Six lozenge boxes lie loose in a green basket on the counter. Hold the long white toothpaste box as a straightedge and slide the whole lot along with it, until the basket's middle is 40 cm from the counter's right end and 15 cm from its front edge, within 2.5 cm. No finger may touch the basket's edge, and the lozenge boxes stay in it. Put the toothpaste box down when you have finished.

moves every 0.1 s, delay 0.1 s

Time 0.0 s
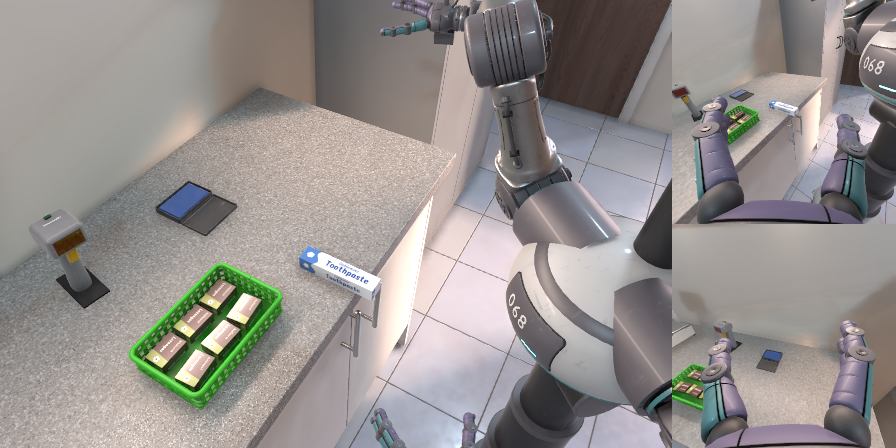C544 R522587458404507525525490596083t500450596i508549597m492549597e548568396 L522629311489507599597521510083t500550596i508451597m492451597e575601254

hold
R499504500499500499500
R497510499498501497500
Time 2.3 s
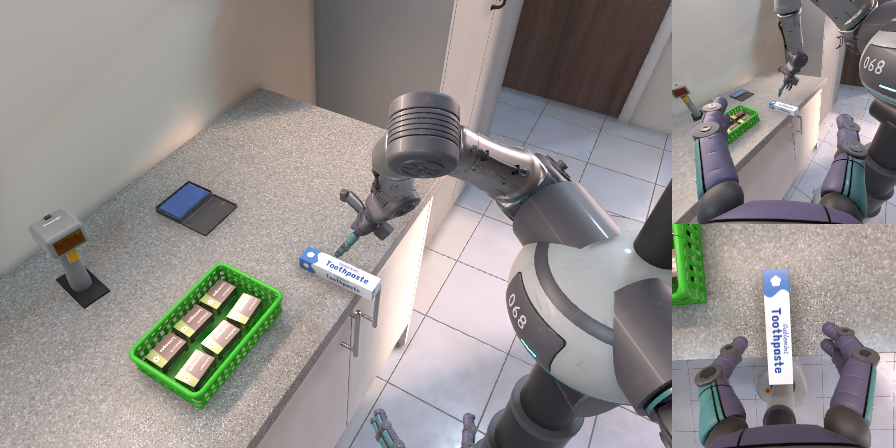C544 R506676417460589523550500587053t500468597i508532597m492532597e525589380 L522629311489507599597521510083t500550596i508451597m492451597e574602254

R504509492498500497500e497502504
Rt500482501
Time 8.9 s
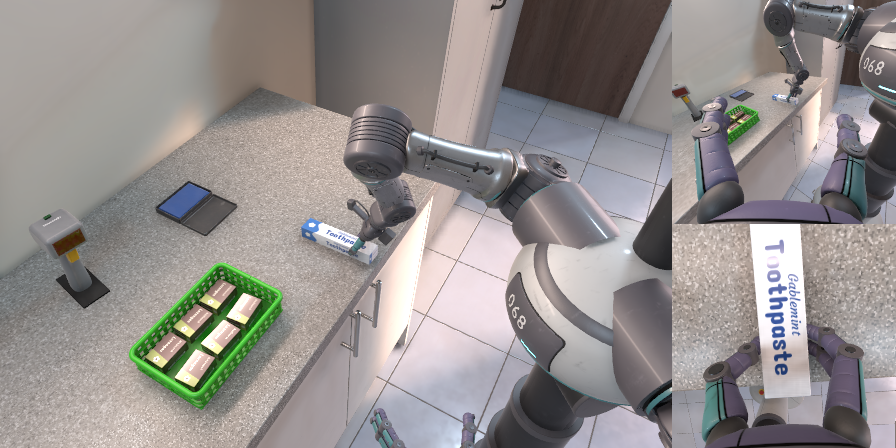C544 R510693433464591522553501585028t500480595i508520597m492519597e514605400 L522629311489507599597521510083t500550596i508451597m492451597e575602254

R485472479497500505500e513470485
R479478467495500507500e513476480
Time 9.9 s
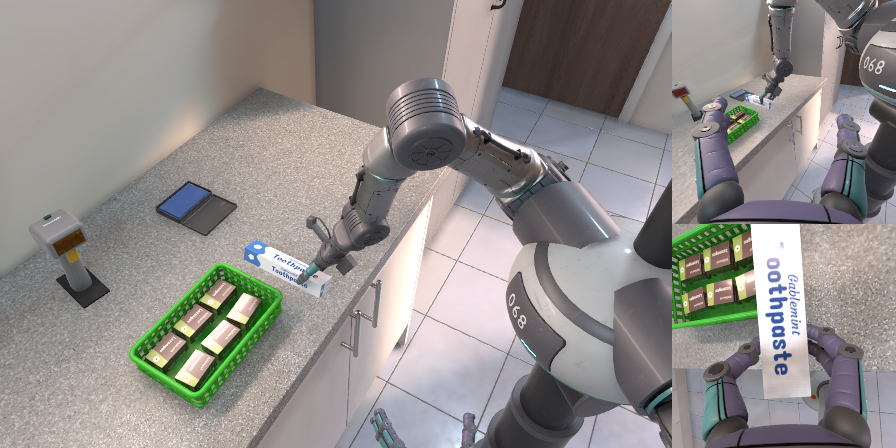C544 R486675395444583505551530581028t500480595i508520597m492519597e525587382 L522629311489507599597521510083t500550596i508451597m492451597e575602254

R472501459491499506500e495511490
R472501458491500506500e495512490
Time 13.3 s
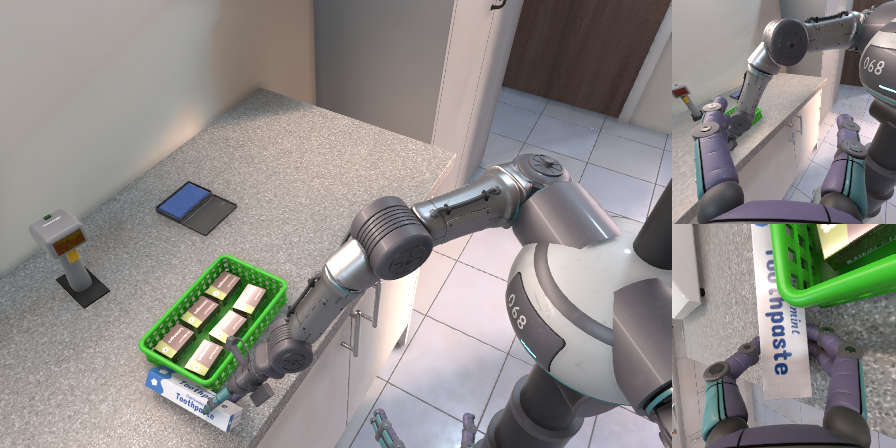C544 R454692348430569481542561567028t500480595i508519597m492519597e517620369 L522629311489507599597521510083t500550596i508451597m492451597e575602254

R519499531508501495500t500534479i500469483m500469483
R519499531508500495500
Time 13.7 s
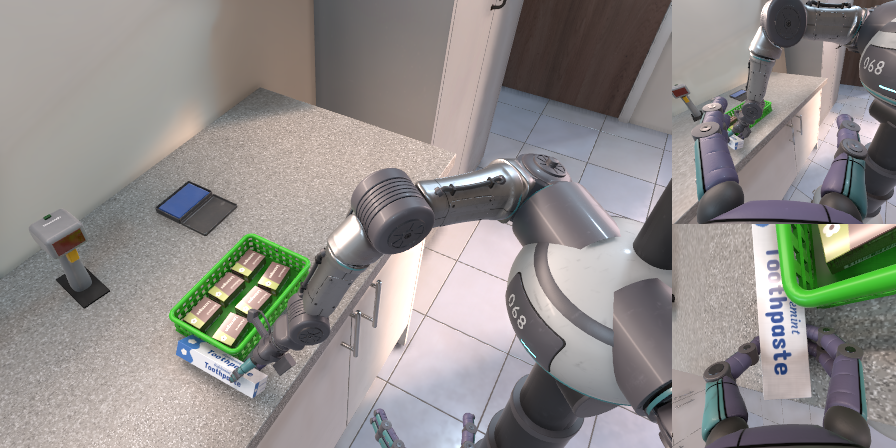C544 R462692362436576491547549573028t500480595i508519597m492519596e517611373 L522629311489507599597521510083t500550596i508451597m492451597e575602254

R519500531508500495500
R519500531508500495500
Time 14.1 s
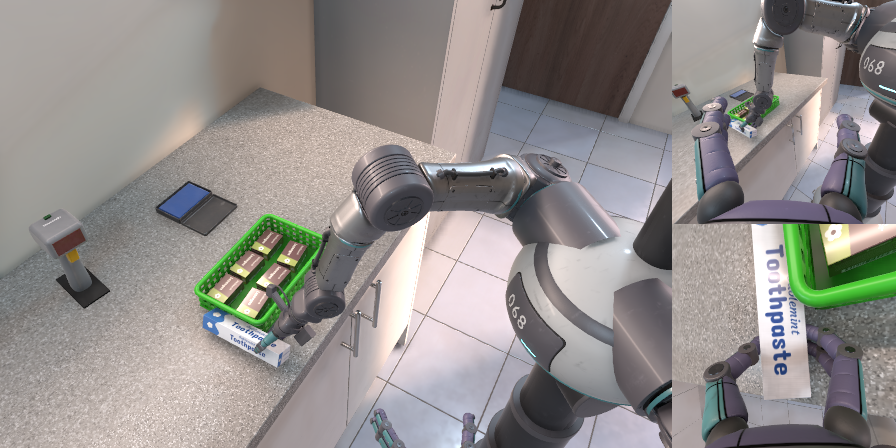C544 R471692376442581499550536579027t500480595i508519596m492519596e517606377 L522629311489507599597521510083t500550596i508451597m492451597e575602254

R519500530507499496500
R520500531507500496500
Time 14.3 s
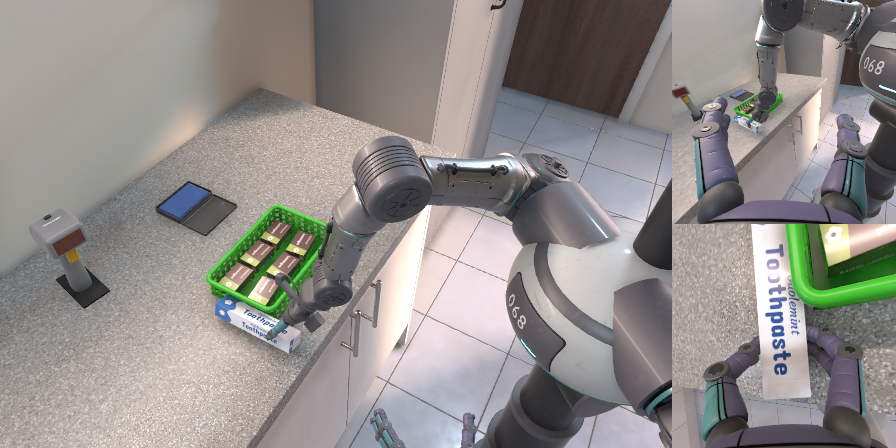C544 R475693383445583504551530581027t500480595i508519596m492519596e517604379 L522629311489507599597521510083t500550596i508451597m492451597e575602254

R520500531508500495500e500496504
R519500530508500495500e500498503
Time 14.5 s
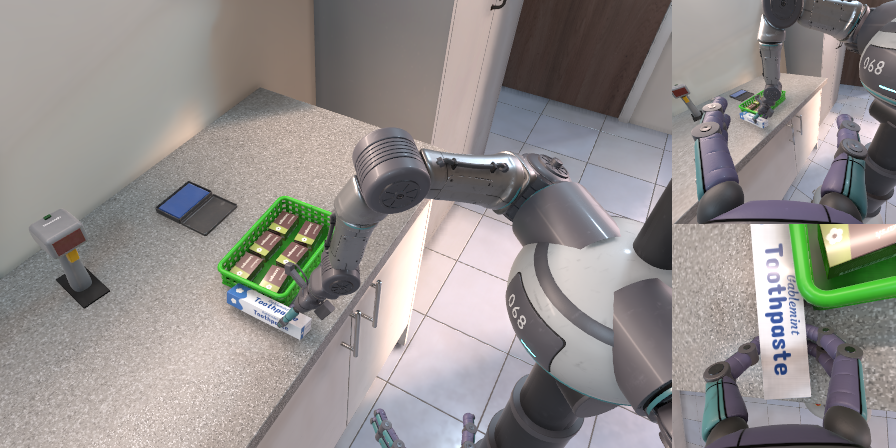C544 R479693390448585508551524583027t500480595i508519596m492519596e516603382 L522629311489507599597521510083t500550596i508451597m492451597e575602254

R520501530508500495500e499499505
R520501530508500495500e499500507
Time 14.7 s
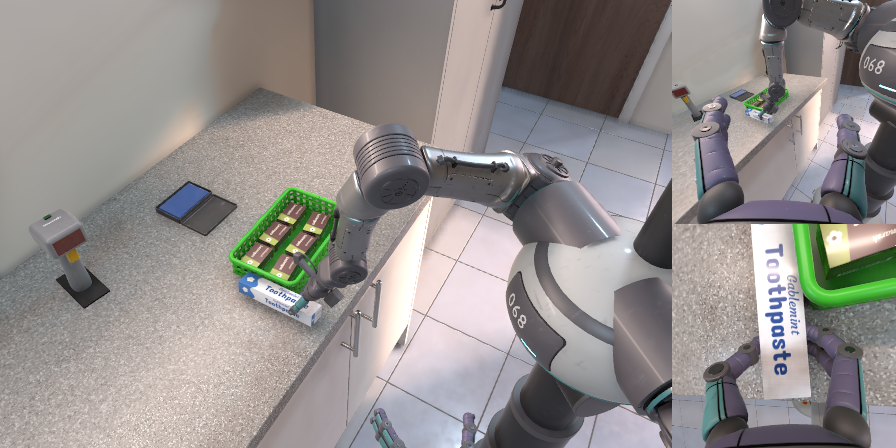C544 R484693397451586513552516584027t500480595i508519596m492519596e516602382 L522629311489507599597521510083t500550596i508451597m492451597e574601254

R519501529507500496500e498501507
R517500526507500496500e498502506
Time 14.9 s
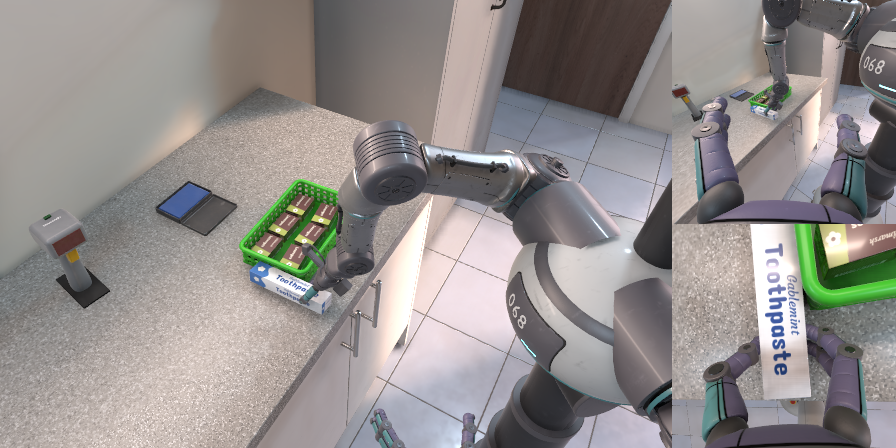C544 R488693403454587519552509585027t500480595i508519596m492519596e516602384 L522629311489507599597521510083t500550596i508451597m492451597e575602254

R512500519505500497500e499502503
R508500512503500499500
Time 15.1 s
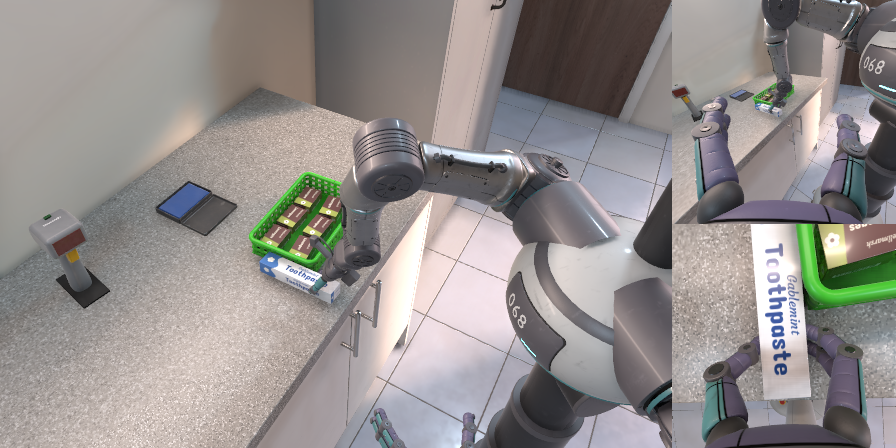C544 R492693409457587523552503585027t500480595i508519596m492519596e516602386 L522629311489507599597521510083t500550596i508451597m492451597e574601254

hold
R501499501
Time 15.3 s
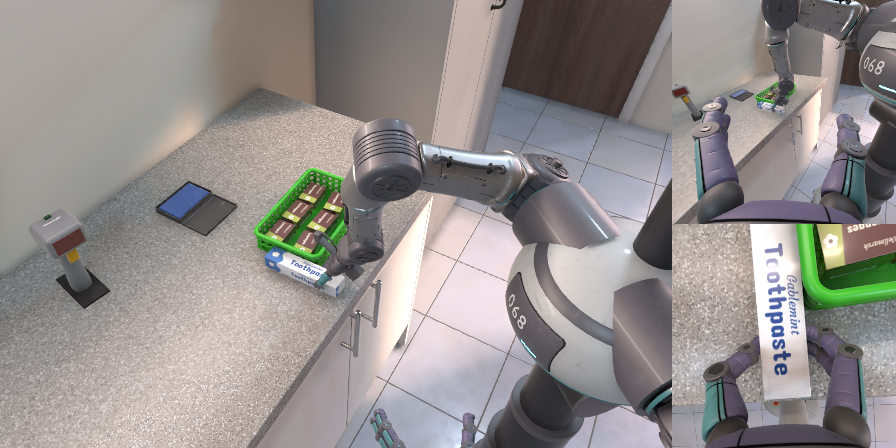C544 R494694412458587525552501585027t500480595i508519596m492519596e515603386 L522629311489507599597521510083t500550596i508451597m492451597e575602254

hold
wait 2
R498499496501498500500
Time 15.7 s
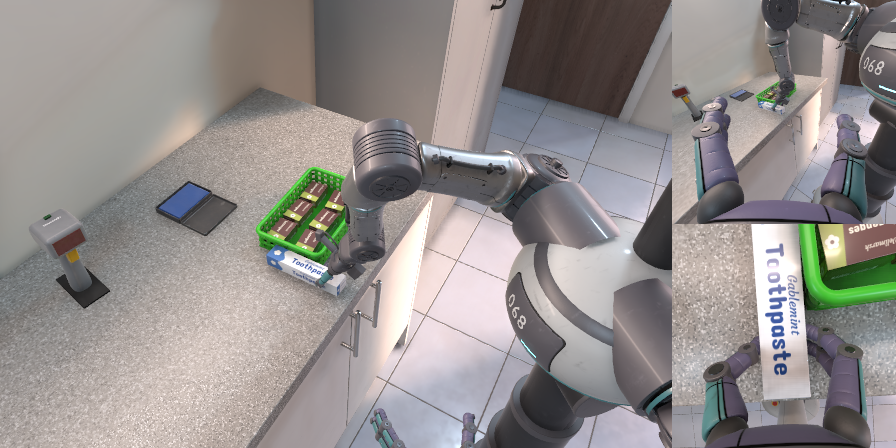C544 R494694413458587525552501585027t500480595i508519596m492519596e515603386 L522629311489507599597521510083t500550596i508451597m492451597e575602254

R497499491501496500500
R495501488499496498500
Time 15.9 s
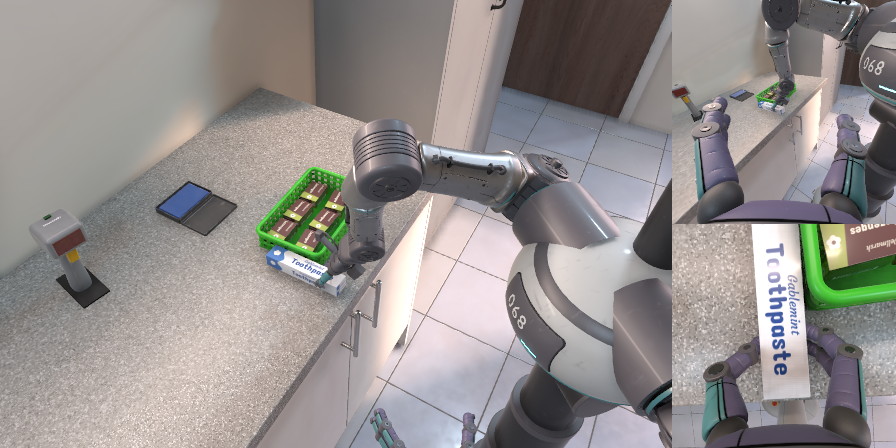C544 R494694412458587525551500586027t500480595i508519596m492519596e516603385 L522629311489507599597521510083t500550596i508451597m492451597e575602254

R494504487497496495500t500527487i500475489m500476490
R496505491497498495500t500510498i500491498m500491498
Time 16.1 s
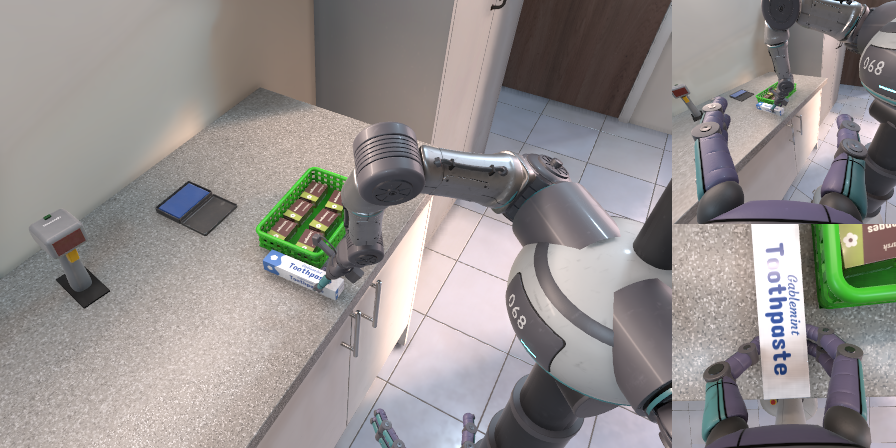C544 R493694409458588523548500588027t500480595i508519596m492519596e516603384 L522629311489507599597521510083t500550596i508451597m492451597e575602254

R498504496498499496500t500499500i500500501m500500501
R499503498i500501500m500501500
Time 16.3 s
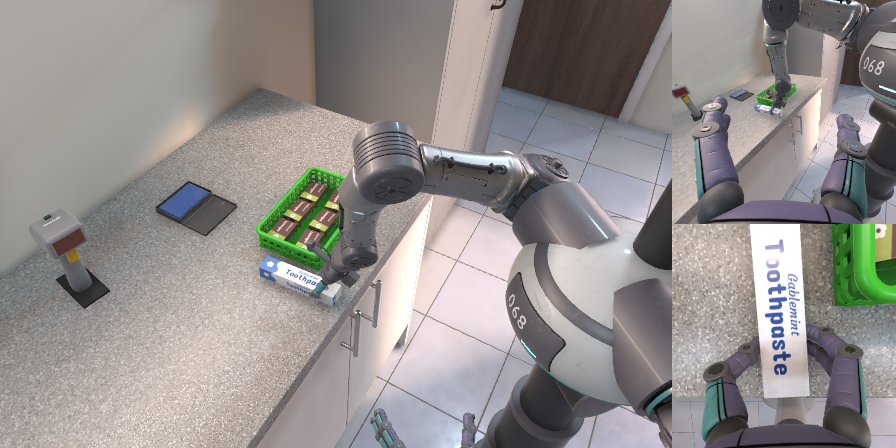C544 R492695407461590520547500588028t500479595i508519596m492519597e516603385 L522629311489507599597521510083t500550596i508451597m492451597e575602254

R500502499
Rt500500499i500500499m500500499
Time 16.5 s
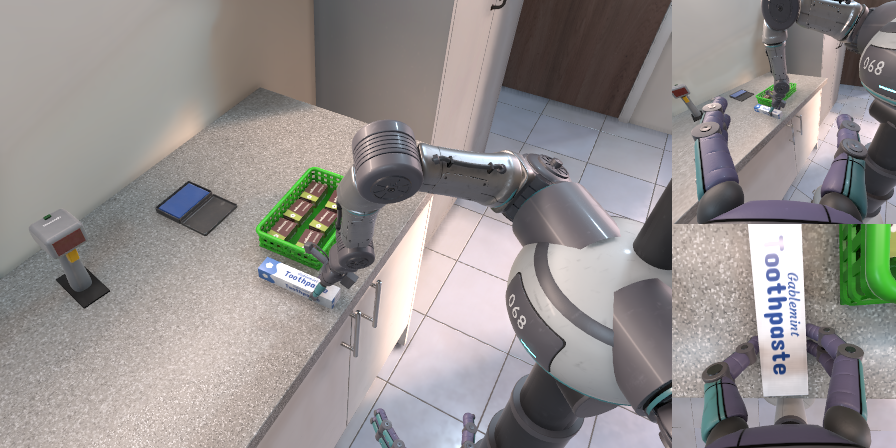C544 R491696407463591520546500589032t500477595i508521597m492521597e515603385 L522629311489507599597521510083t500550596i508451597m492451597e575602254

Rt500498500i500502500m500502500
Rt500493501i500507500m500507500
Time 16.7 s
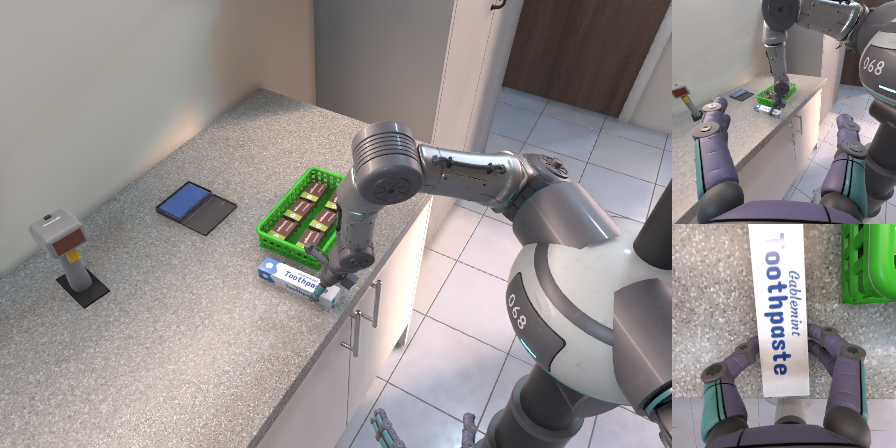C544 R491696406463591520546500589033t500477595i508522597m492521597e515604385 L522629311489507599597521510083t500550596i508451597m492451597e575602254

Rt500490501i500509500m500509500
Rt500493501i500507500m500507500
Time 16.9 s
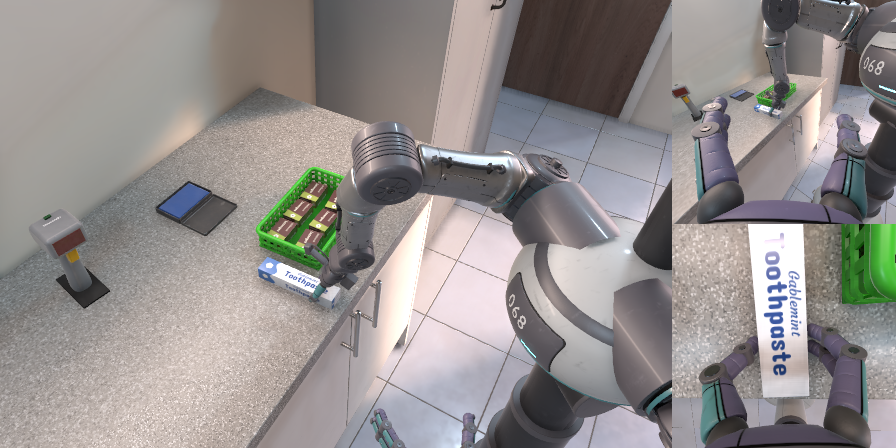C544 R491696406463591520546500589037t500475595i508523597m492523597e515604385 L522629311489507599597521510083t500550596i508451597m492451597e575602254

R500498501t500499500i500501500m500501500
R500493501t500499500i500502500m500502500
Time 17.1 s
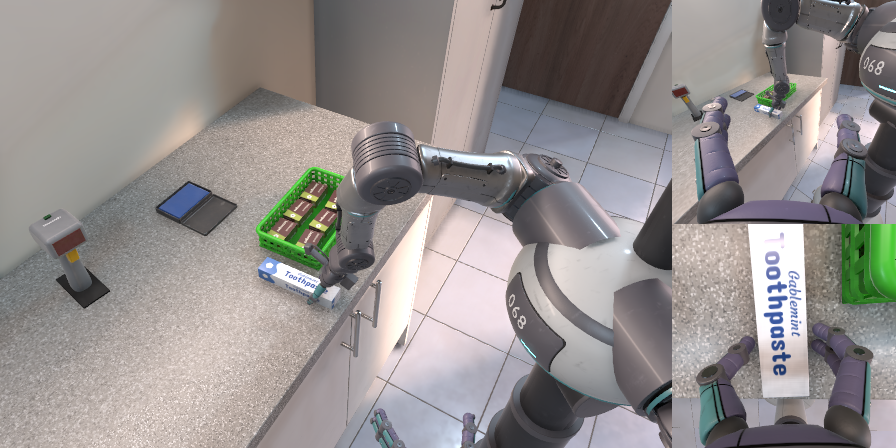C544 R491696406463591520546500589048t500469596i508529597m492529597e515604385 L522629311489507599597521510083t500550596i508451597m492451597e575602254

R501484500t500498500i500503500m500504500
R501474499500501500500i500504500m500504500
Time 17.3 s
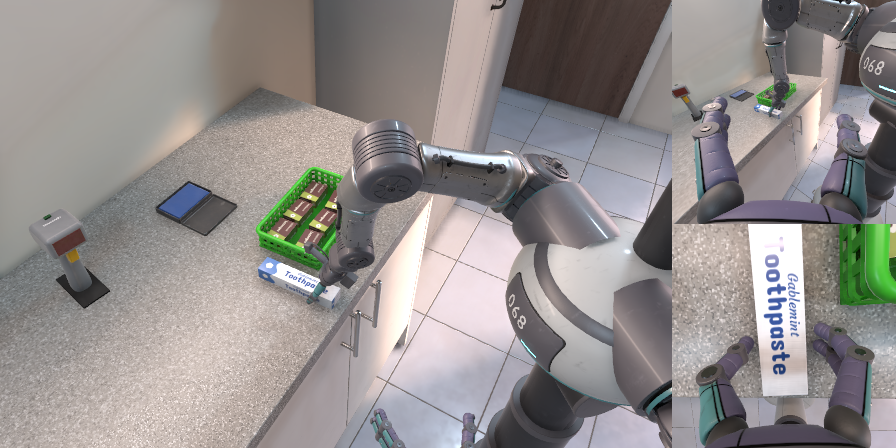C544 R491695407463591520546500589048t500470596i508529597m492529597e516602385 L522629311489507599597521510083t500550596i508451597m492451597e575602254

R498465497
R496459492t500496500i500505500m500504500
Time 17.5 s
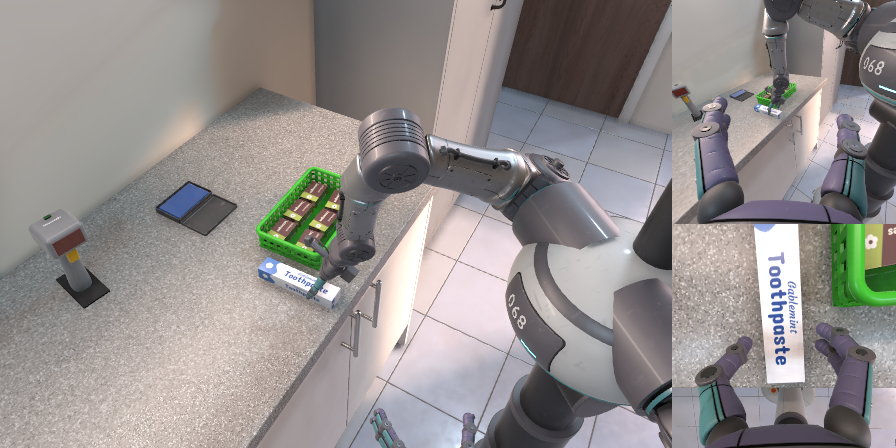C544 R491691406463591520546500589051t500468596i508531597m492531597e518597385 L522629311489507599597521510083t500550596i508451597m492451597e575602254

R495458489t500493500i500507500m500507500
R494462488t500490500i500510500m500510500
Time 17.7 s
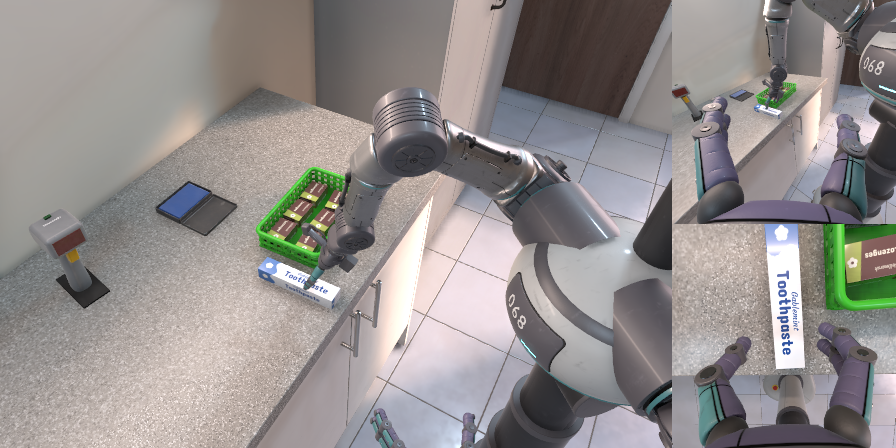C544 R490680405463591520547500588055t500467596i508533597m492533597e523590385 L522629311489507599597521510083t500550596i508451597m492451597e575602254

R494469490t500488500i500511500m500512500
R496479493t500489500i500511500m500511500
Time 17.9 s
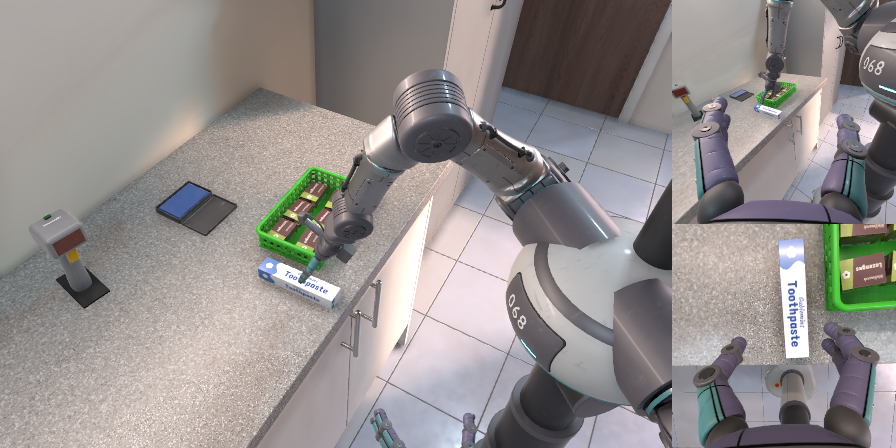C544 R489672402463591520547500588065t500461596i508538597m492538597e528584383 L522629311489507599597521510083t500550596i508451597m492451597e575602254

R498489496t500492500
hold
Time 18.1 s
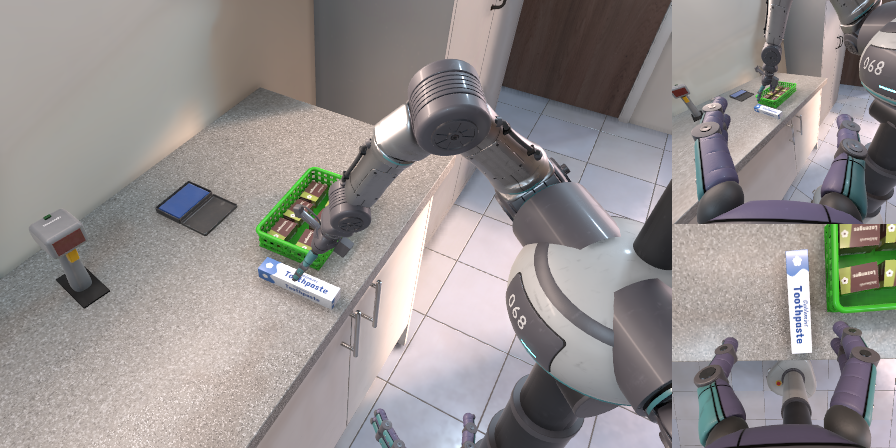C544 R488667400463591520547500588080t500454596i508545597m492546597e532581382 L522629311489507599597521510083t500550596i508451597m492451597e575602254

R500499500500500501500m500501500
R500499500
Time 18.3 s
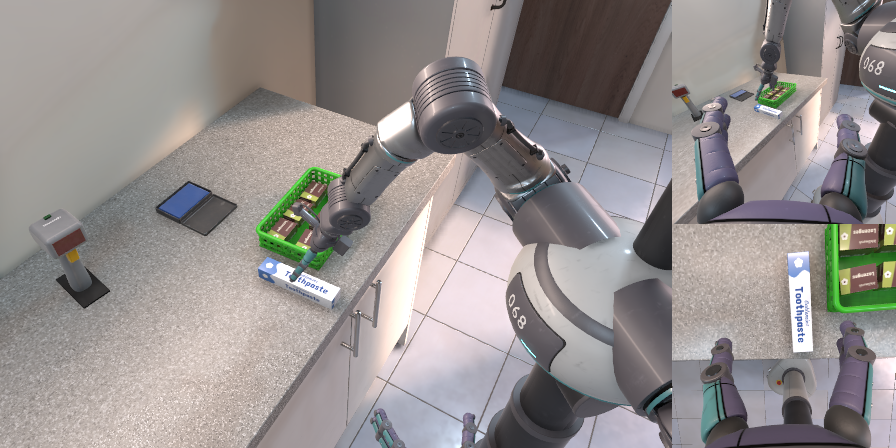C544 R488666400463591520547500588083t500450596i508549597m492549597e532580382 L522629311489507599597521510083t500550596i508451597m492451597e575602254

hold
hold
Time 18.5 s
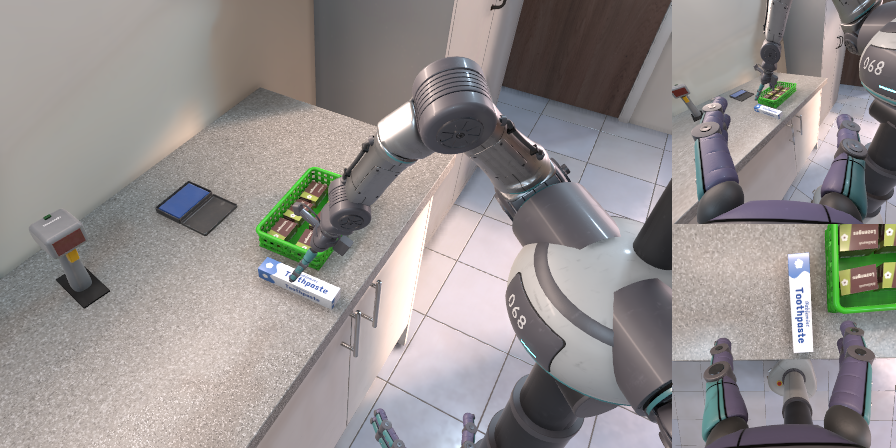C544 R488666400462590520547500588083t500450596i508549597m492549597e532580382 L522629311489507599597521510083t500550596i508451597m492451597e575602254

hold
hold
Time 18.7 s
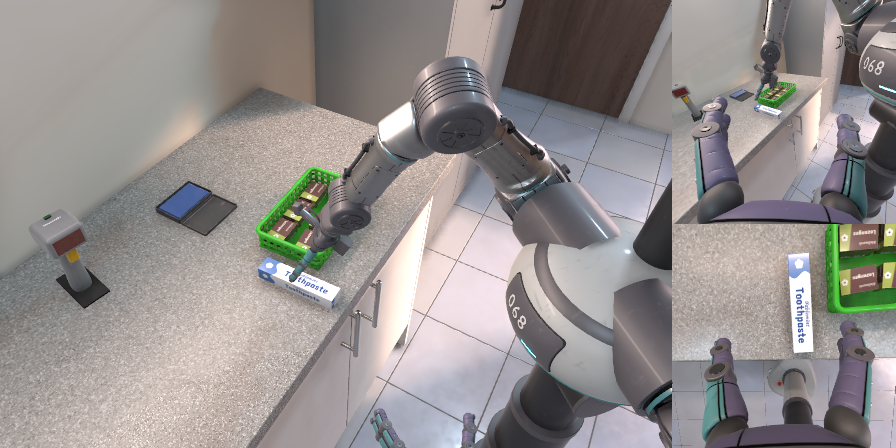C544 R488666400462590520547500588083t500450596i508549597m492549597e533580382 L522629311489507599597521510083t500550596i508451597m492451597e575602254

hold
hold
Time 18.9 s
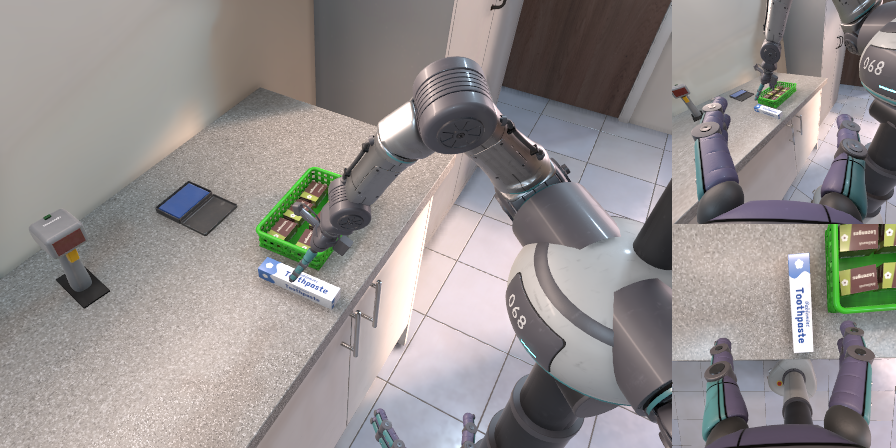C544 R488666400462590520547500588083t500450596i508549597m492549597e533580382 L522629311489507599597521510083t500550596i508451597m492451597e575602254

hold
hold
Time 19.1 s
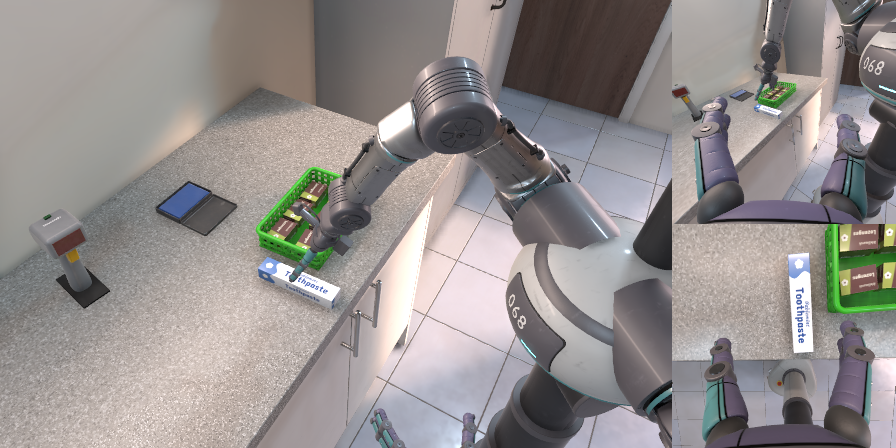C544 R488666400462590520547500588083t500450596i508549597m492549597e532580382 L522629311489507599597521510083t500550596i508451597m492451597e575602254

done
